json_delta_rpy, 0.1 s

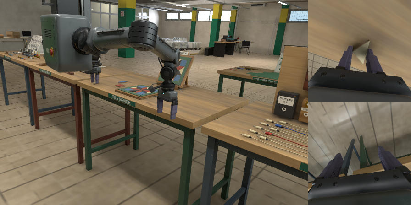R 332 -450 55, 0 0 -100, 0 100 0, 94. L 358 512 21, -1 0 -100, 43 -90 0, 38. Base. Camera -388 -1309 460, 57 76 -30, 81 -59 5

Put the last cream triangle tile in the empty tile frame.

{"left": {"grip": 0.28}}
